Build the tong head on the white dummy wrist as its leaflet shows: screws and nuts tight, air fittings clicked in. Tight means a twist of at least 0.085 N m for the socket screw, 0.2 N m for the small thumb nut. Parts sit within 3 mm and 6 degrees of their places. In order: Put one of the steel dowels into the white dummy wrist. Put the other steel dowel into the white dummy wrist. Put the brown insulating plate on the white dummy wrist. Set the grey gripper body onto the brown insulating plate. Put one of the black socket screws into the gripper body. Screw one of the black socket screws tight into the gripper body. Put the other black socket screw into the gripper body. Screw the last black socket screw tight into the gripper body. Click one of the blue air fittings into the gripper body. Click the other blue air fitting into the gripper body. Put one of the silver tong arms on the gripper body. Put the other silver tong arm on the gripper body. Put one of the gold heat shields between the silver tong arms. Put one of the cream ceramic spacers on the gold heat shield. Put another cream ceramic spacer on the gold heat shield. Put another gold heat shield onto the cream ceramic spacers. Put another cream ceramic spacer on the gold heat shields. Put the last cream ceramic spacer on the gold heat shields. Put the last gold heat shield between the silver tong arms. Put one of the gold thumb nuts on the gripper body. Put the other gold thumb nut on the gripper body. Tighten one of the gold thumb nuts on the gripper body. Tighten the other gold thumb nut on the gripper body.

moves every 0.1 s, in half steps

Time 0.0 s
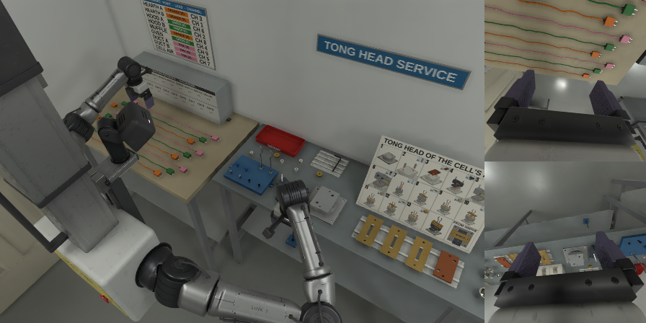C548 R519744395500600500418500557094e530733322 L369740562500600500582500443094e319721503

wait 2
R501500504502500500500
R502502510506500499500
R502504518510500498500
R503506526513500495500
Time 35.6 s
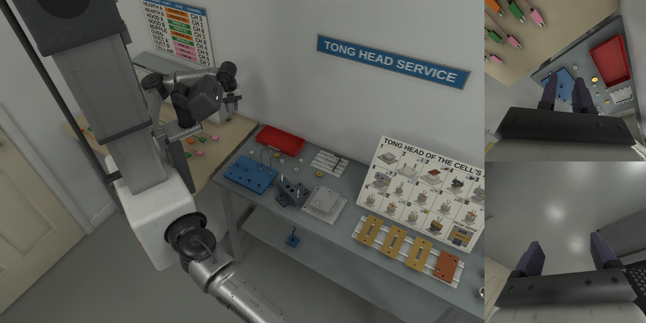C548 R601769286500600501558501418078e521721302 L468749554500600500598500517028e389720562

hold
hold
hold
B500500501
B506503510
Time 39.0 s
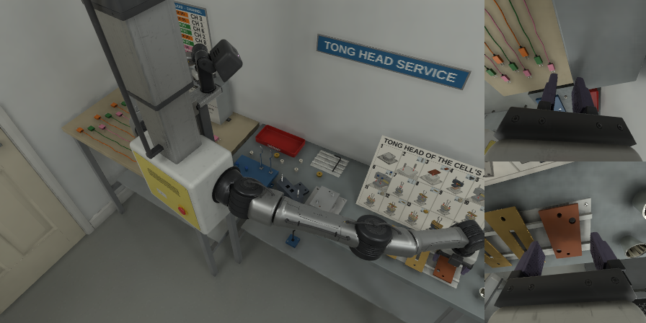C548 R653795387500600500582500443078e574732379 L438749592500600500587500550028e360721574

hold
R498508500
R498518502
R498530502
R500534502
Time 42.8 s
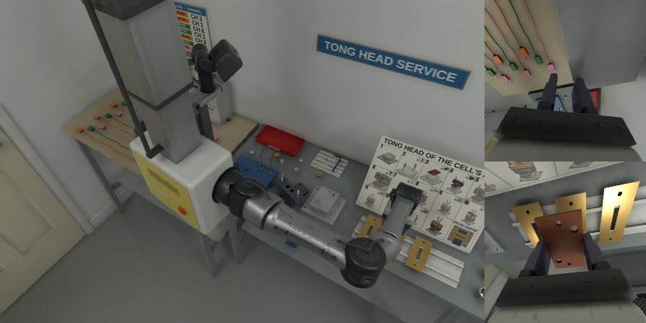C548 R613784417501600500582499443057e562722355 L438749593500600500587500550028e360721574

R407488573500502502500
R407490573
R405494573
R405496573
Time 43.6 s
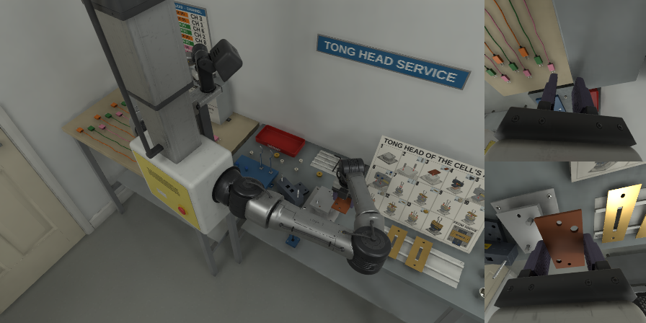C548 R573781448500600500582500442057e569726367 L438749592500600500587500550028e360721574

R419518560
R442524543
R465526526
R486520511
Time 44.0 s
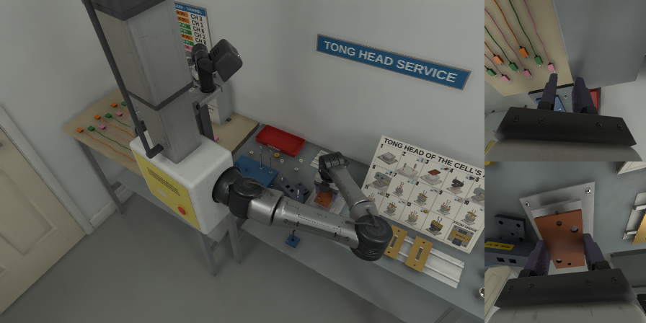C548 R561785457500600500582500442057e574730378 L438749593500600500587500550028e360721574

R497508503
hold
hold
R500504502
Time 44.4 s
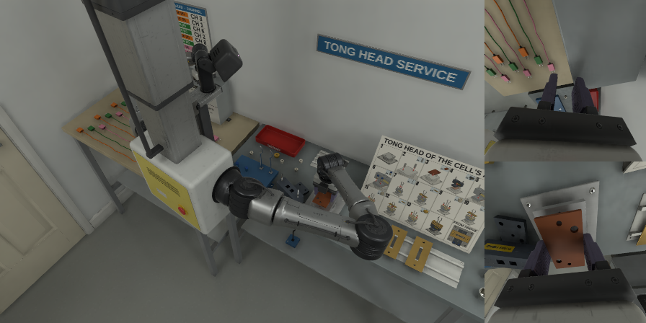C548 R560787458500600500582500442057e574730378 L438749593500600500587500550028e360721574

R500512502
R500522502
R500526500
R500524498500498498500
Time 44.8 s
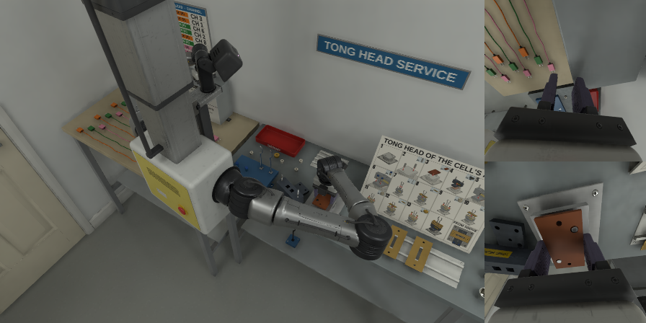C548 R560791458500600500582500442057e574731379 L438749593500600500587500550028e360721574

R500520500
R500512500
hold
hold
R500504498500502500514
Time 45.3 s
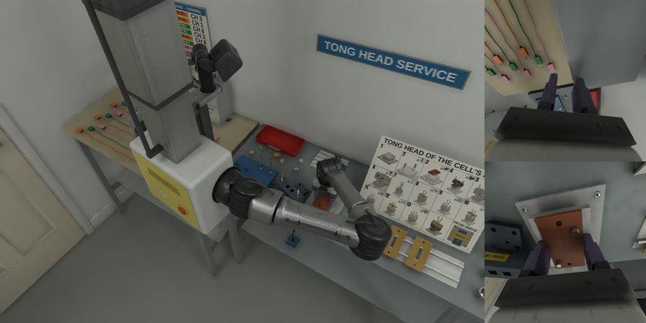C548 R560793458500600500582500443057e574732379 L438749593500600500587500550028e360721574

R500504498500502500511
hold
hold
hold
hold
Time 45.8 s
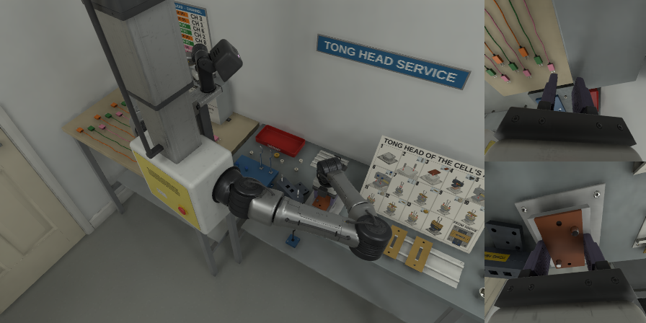C548 R560793458500600500582500443057e574732379 L438749593500600500587500550028e360721574

hold
R500502500
R502496500
R502478500500498500500
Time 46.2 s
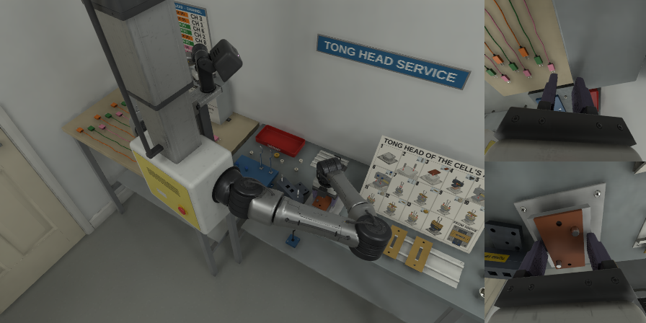C548 R560793458500600500582500443068e574732379 L438749593500600500587500550028e360721574

R499456504500496500500
R490438521500488500500
R480430539500478500500
R468430560500468500500
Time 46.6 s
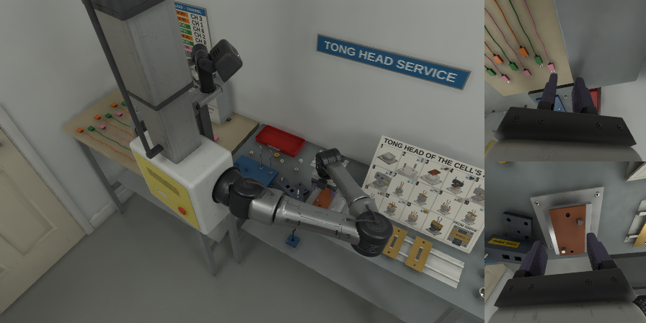C548 R559784460500600500585500447068e575730382 L438749592500600500587500550028e360721574

R461434574500460500500
R458440581500454500500e522484602
R458444583500450500500e516484605
R458446583500446500500e510486606
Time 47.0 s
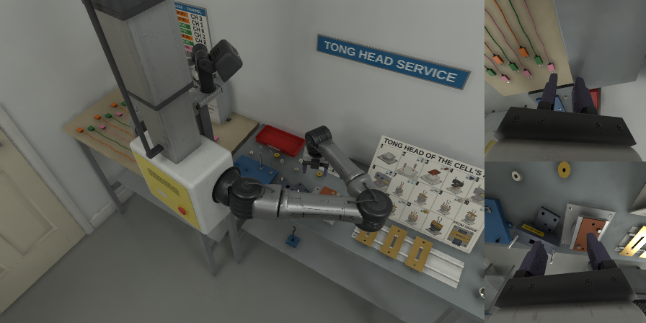C548 R550769478500600500598500479068e580728402 L438749593500600500587500550028e360721574

R456450583500444500500e506484603
R456452583500444500500
R456452583500444500500
R454454583500444500500
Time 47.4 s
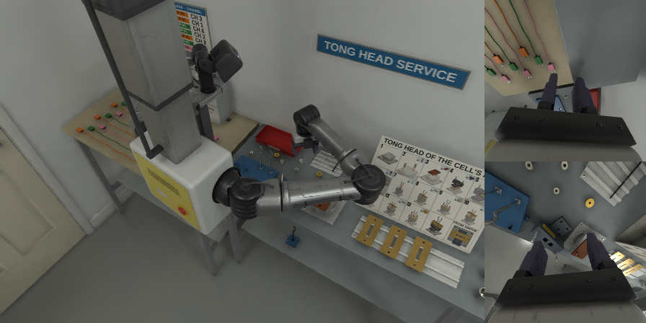C548 R541759494500600500598500519068e579724424 L438749592500600500587500550028e360722574

R454458583500444500500
R455460585500446500500
R455460587500448500500
R452462590500450502500e463468594
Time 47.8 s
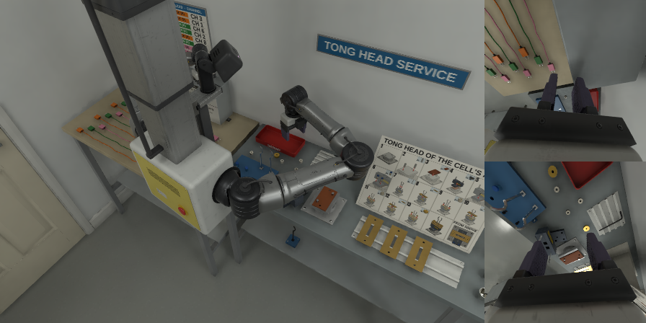C548 R531750512500600499584500555068e574720445 L438749592500600500587500550028e360722574

R452466590502454502500e457448587
R455476585502462500500e456454579
R461488574502470500500
R470504553500478500500
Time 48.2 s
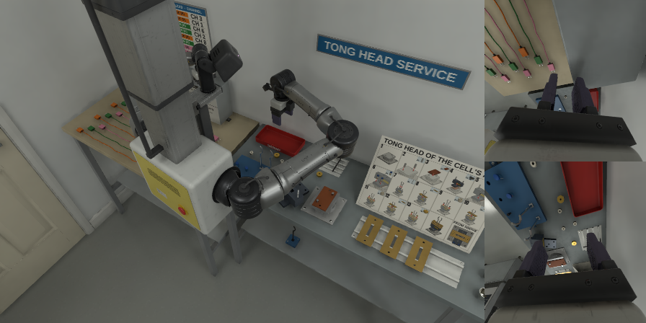C548 R523745528500600500566500575068e565712461 L438749593500600500587500550028e360721574

R484520532500486500500
R495518513
hold
hold
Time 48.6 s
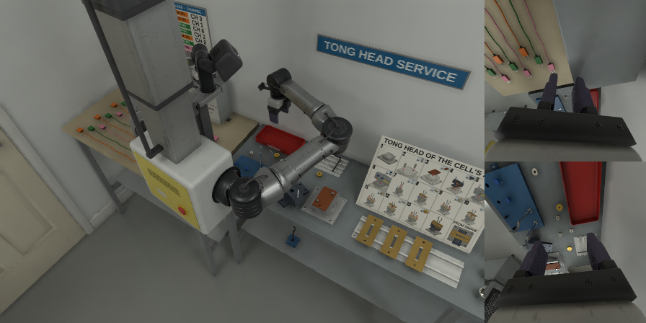C548 R520748534500600500560500580068e562713465 L438749592500600500587500550028e360721574

hold
B497499496
R500500500 B488499484
B476498466
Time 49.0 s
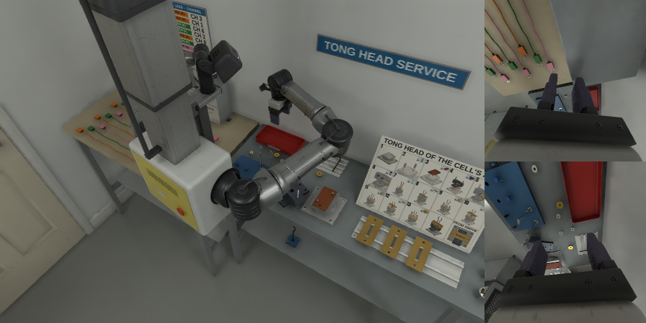C548 R521747530500600500562500578068e562713462 L441749591500600500588500547028e362721574

B464496449
R498502492500500500500 B455493437
B451490431
B452488431
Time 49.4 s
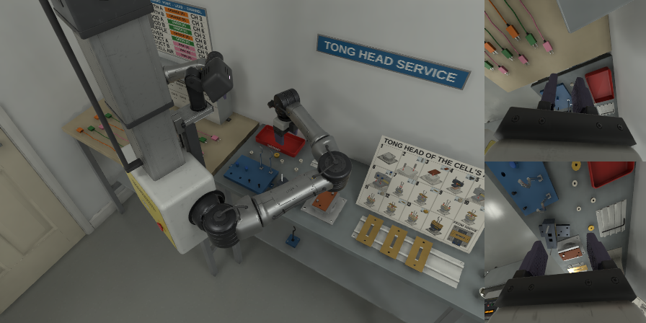C548 R525748496500600500575500566068e554713426 L457749571500600500595500531028e375721570

B457488437
B465488448
B475490462
B488494481
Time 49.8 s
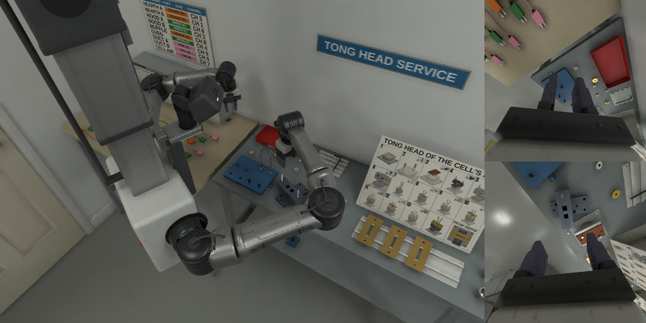C548 R525748470500600500583500555068e543713393 L468750553500600499599500517028e389721563

hold
hold
hold
hold
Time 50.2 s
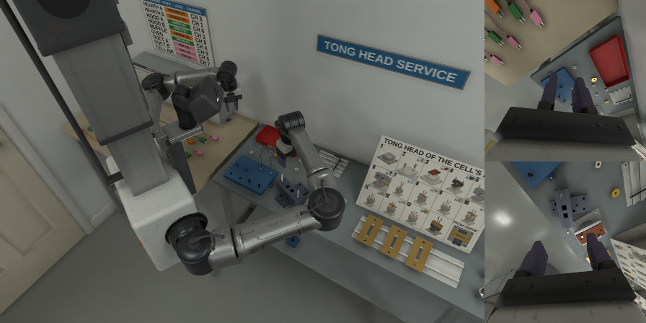C548 R526748471500600500583500555068e543713392 L469749554500600500599500517028e389721562

hold
hold
R500500502
hold
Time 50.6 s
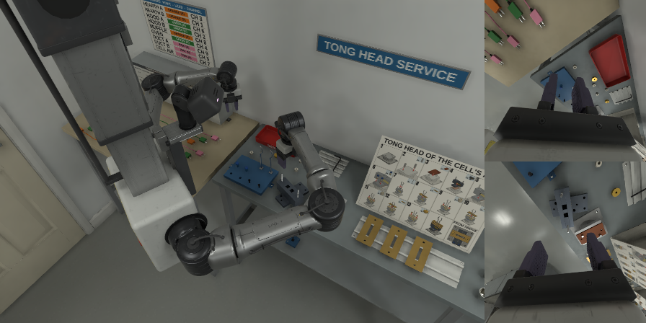C548 R526748471500600500583500555068e543713391 L469749554500600500599500517028e389721562

hold
R500518500
R500540500
R500568498
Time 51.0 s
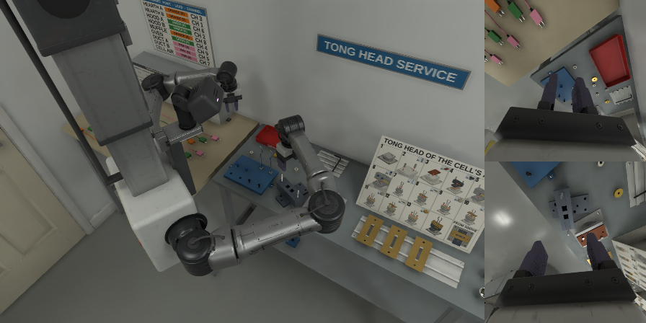C548 R526753471500600500583500555068e543715391 L469749554500600500599500517028e389721562

R500582498
R502586498
R502578498
R500562500
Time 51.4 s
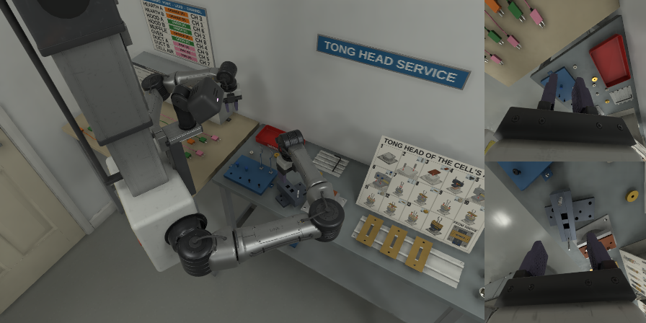C548 R526770470500600500583500555068e543725390 L469749554500600500599500517028e389721562

R500544500
R500522500
hold
hold
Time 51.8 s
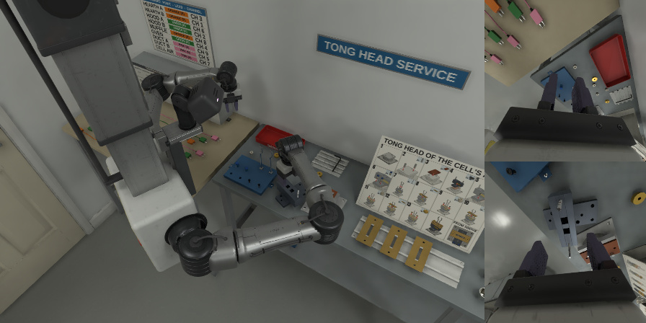C548 R526774470500600500583500555068e543728390 L469749554500600500599500517028e389721562

R500524502
R500548502
R498562500
R498558500
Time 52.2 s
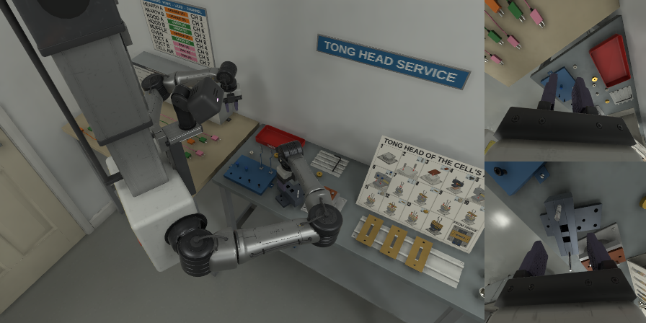C548 R526782470500600500583500555068e543732390 L469749554500600500599500517028e389721562

R500554500
R502548500
R500538500
R500530500
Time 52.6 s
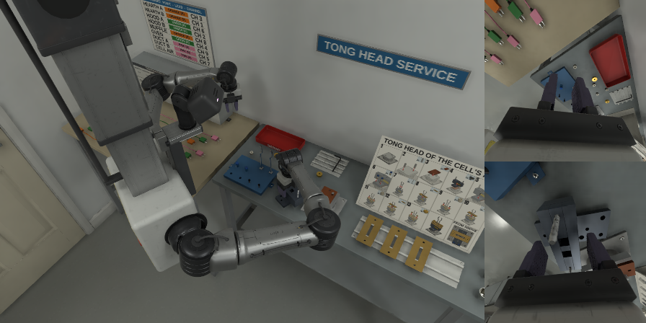C548 R526792470500600500583500555068e542737391 L469749554500600500599500517028e389721562

R500518500
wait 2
R500498500500500500460
R500498500500500500460
R500500500500500500460
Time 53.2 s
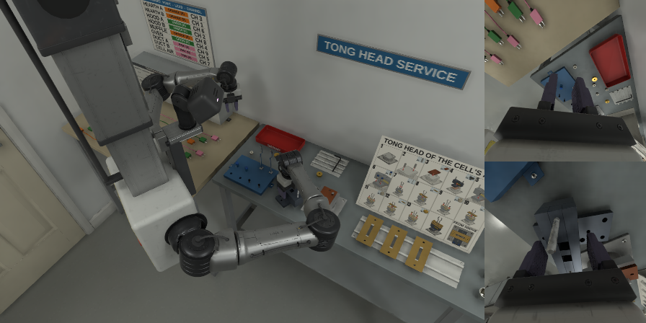C548 R526794470500600500583500555068e542739391 L469749554500600500599500517028e389721562

R500500500
R500500500500500500460
R500500500500500500460
R500500500500500500490
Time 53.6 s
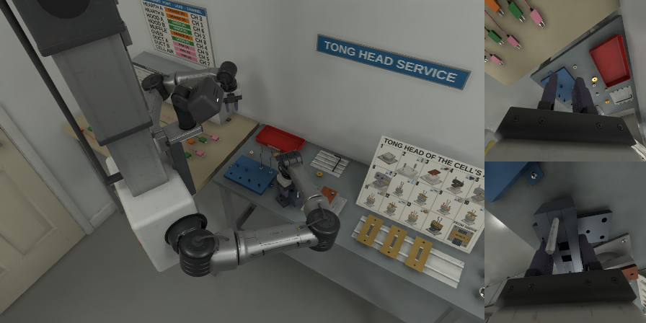C548 R526794470500600500583500555043e542739391 L469749554500600500599500517028e389721562

R500500500500500500490
R500496500500502500490
R500480500500508500500
R500462500500514500500
R502454502500520500500
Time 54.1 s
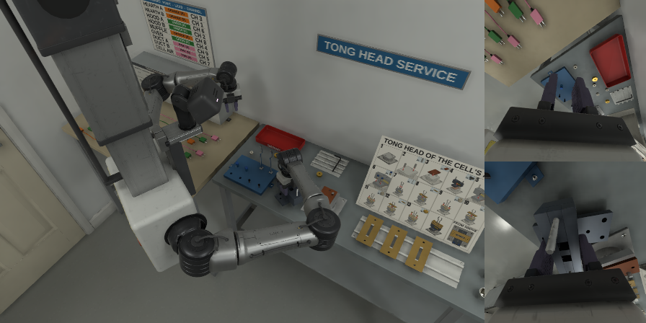C548 R525791470500600500586500551043e542737390 L468749553500600500599500517028e389721562

R504458501500524500500
R504472501500518500500
hold
hold
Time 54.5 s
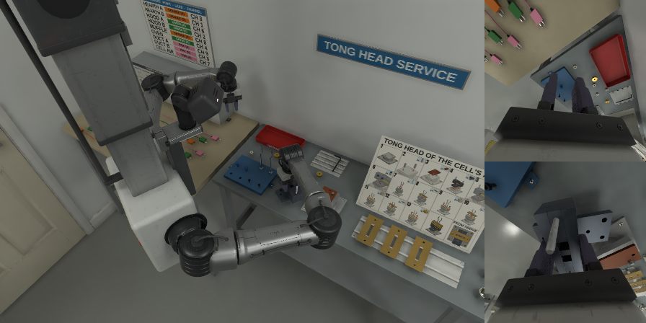C548 R526786470500600500592501540043e542735390 L469749554500600500599500517028e389721562

hold
R502482500502516498500
R506468499502536498500
R512454497500558500500
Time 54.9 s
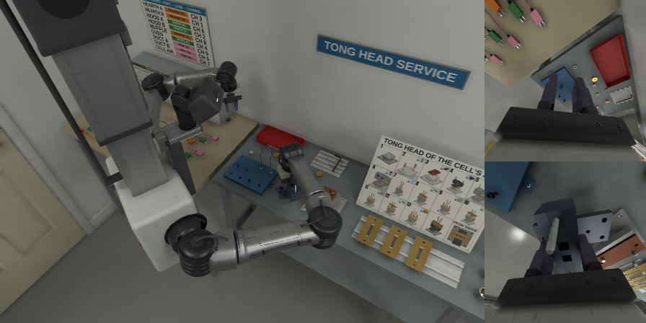C548 R526782470500600500597500525043e543734390 L469749554500600500599500517028e389721562

R518452496500570500500
R522450495500580500500
R525456493500582500500
R530464489500584500500
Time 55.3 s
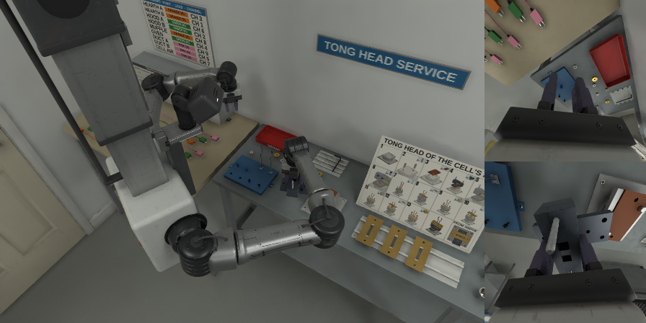C548 R531774468500600500595500468043e543730388 L469749554500600500599500517028e389721562

R536470486500584498500
R540476485500584500500
R542480485500584500500
R542488487500586500500
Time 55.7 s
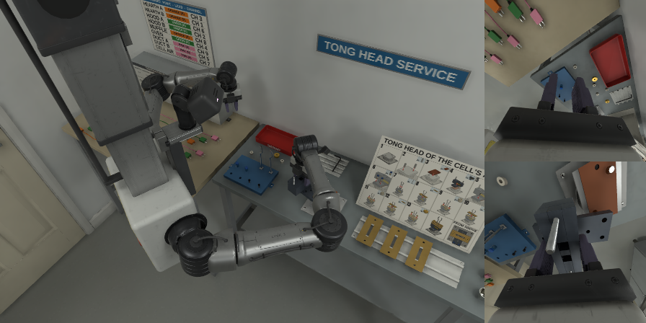C548 R538770466500600500566500425043e544729385 L469749554500600500599500517028e389721562

R542492487500584498500e504490481
R544496485500584498500
R546498484500584498500
R548502484500582500500
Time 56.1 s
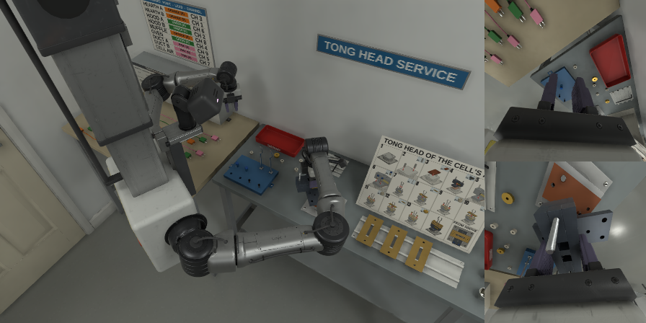C548 R547770463500600500511500401043e545728381 L469749554500600500599500517028e389722562

R548506484500580500500
R550512483500576500500
R548516484500570500500
R536518486500554500500
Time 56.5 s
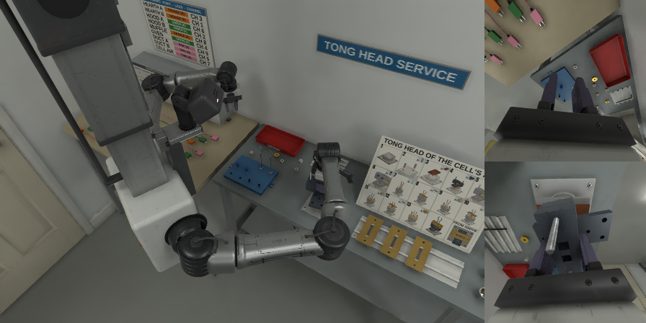C548 R558774459500600500453500412043e545730379 L469749554500600500599500517028e390722562

R523516491500536498500
R511510496500518500500
hold
R502494502500500500500
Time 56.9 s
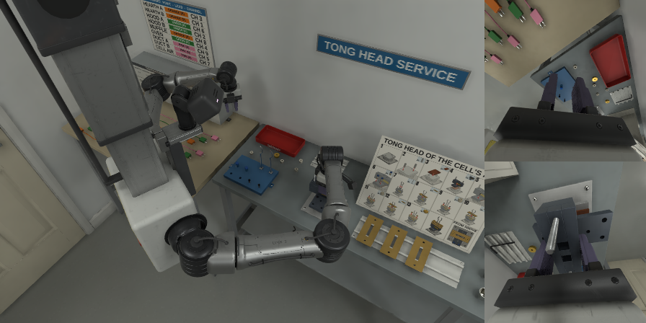C548 R559776458500600500443500418043e545732378 L468749554500600500599500517028e390722562

R500494502
R500498502
R500508500
R500518500
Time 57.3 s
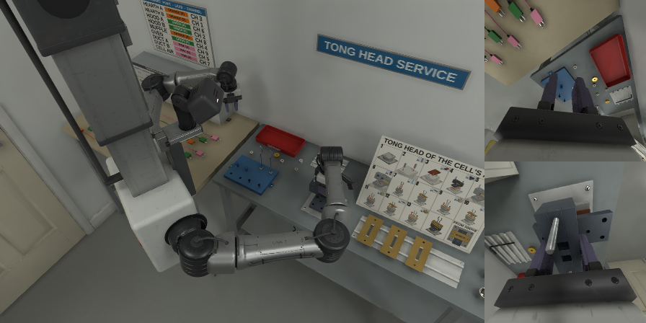C548 R559778458500600500443500418043e545732378 L469749554500600500599500517028e390722562

R500522500
R502516502
R502508502
hold
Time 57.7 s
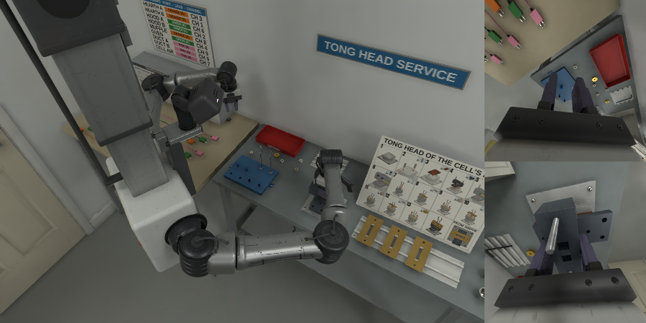C548 R560781458500600500443500418043e545734378 L469749554500600500599500517028e390722562

hold
hold
R500504500500500500514 L504490491
L509482476
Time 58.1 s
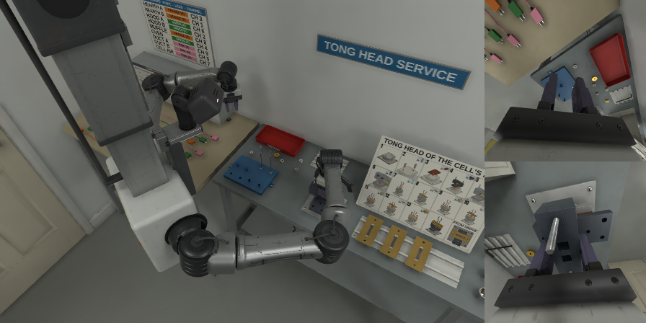C548 R560781458500600500443500418044e545734378 L469748552500600500598500517028e390721562

L518490451
L523506428
R500500498 L530524412
L533534405
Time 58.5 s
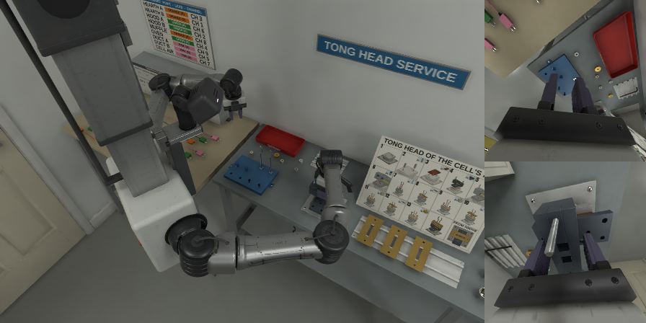C548 R560781458500600500443500418057e545735378 L474750537500600500599500517028e397722562

L534542403e564512494
R500496500 L533544405e568514492
R500476500 L533546407e569520489
R502454498500500500470 L531550407e571528487
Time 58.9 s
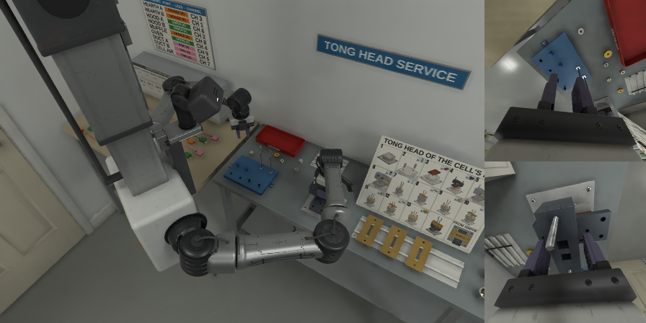C548 R559780458500600500443500418057e545734378 L480758520500600500598500517028e411726561

R508426488 L531550407e574526482
R517418474 L532552409
R532420450 L532554409
R544432429 L530556412
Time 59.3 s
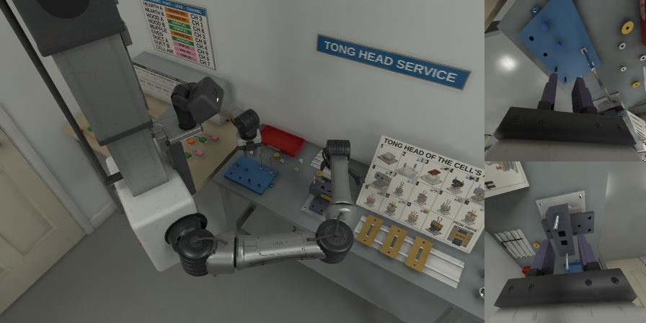C548 R564763451500600500443500418036e546726373 L488770499500600500599500517028e427732556

R553448411 L528560412
R556458406 L529562414
R561470403 L526564423
R561476401 L523562436500498500500
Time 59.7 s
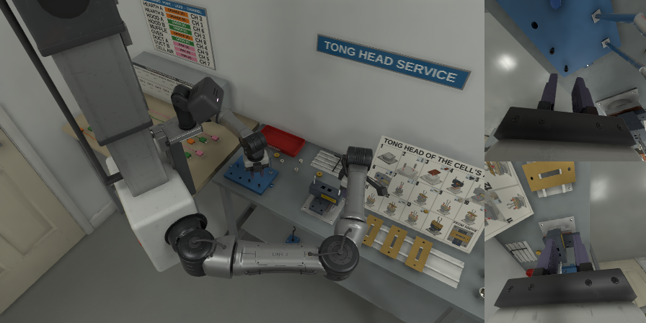C548 R574755434500600500443500418027e546722359 L493782484500600500599500517028e442740548

R561484401 L514554458
R561490401 L507542476
R558498406 L503524493
R553506415
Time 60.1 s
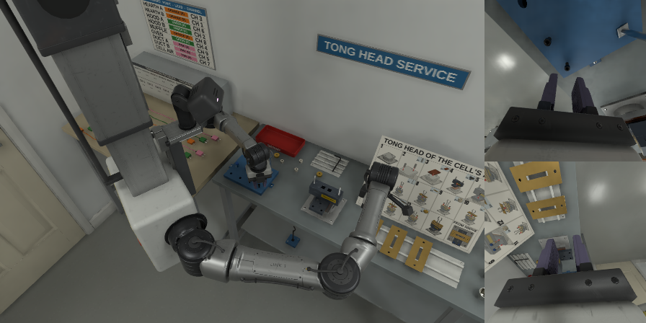C548 R588753412500600500443500418027e544721346 L495791478500600500598500518028e446746543

R538518439 L500500500
R524524460
R511520483
hold
